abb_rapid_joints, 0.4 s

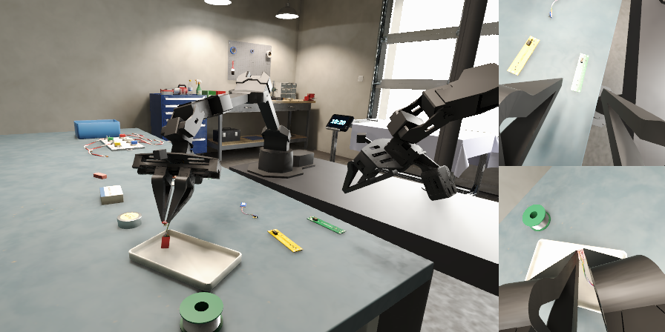R joints 25 48 48 16 46 155, 662 -138 81, 47 45 -76, 68 -73 0, 7. L joints 51 20 88 31 48 123, 337 9 108, -3 -58 -82, -100 3 1, 46. Camera 870 294 295, -64 -72 -26, -75 66 4
T_ROB_R: MoveAbsJ [25.5,47.9,47.9,16.1,46.3,155.1], vmax, fine, tool0;
T_ROB_R: g_MoveTo 6.9;
T_ROB_L: MoveAbsJ [50.6,20.4,88.4,31.3,48.0,122.9], vmax, fine, tool0;
T_ROB_L: g_MoveTo 45.9;

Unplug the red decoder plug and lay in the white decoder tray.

T_ROB_R: MoveAbsJ [30.0,50.1,48.3,12.7,43.2,160.6], vmax, fine, tool0;
T_ROB_R: g_MoveTo 2.6;
T_ROB_L: g_MoveTo 45.8;
